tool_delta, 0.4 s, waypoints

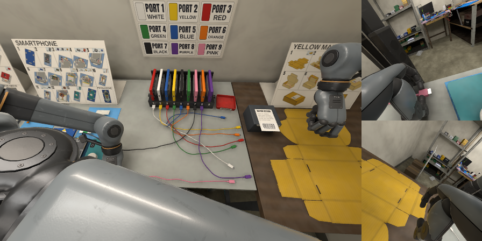R 465 411 234, 9 100 0, -11 1 -99, 13, tips 17 26 108, 26 67 109, 6 44 75, -13 40 67. L -272 577 98, -21 97 -9, -23 4 97, 4, tips 18 -31 107, 25 -58 108, 6 -44 70, -13 -40 62. Base. Head 18 58. Camera 576, 0 84 54, 100 0 0

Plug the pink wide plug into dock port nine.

R500500500500500500501t500500500i500500500m500500500r500500500 L500501494500500500496t503482492i499516490m500500495r500499496 B500500500 E500500
